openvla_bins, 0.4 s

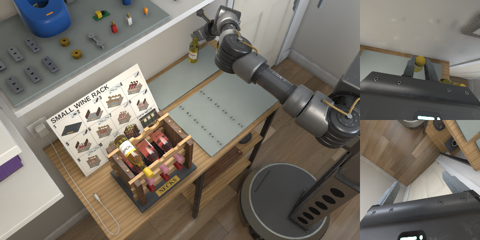R 592 -526 1439, 0 54 84, -99 13 -8, 110. L 73 -395 1422, -46 -8 88, 76 -55 35, 24. Base. Camera 1216, 0 -54 -84

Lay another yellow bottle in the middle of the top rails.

128 128 128 128 128 128 255 111 172 71 145 114 137 0 128 128 128
